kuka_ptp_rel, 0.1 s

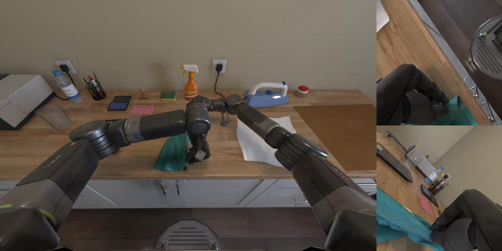R joints 59 21 -63 54 132 -46 -94, 608 -9 983, 28 55 -79, 8 80 59, 0, tips 14 37 125, 18 51 126, 3 50 125, -12 47 122, -28 49 109. L joints 67 12 -79 101 68 -97 -3, 343 -5 973, 0 56 -83, -3 83 56, 0, tips 14 -38 126, 22 -51 126, 4 -50 125, -13 -47 121, -28 -49 109. Torso joints 390. Base. Head 0 48. Camera 72 -1 1480, 67 0 -74, 0 -100 0

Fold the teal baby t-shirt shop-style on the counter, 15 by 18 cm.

R: PTP_REL {A1 -0.69, A2 0.13, A3 0.90, A4 -0.95, A5 0.40, A6 -1.10, A7 -1.35}
L: PTP_REL {A1 -0.18, A2 -1.37, A3 -0.54, A4 -1.57, A5 -0.47, A6 0.18, A7 -0.03}
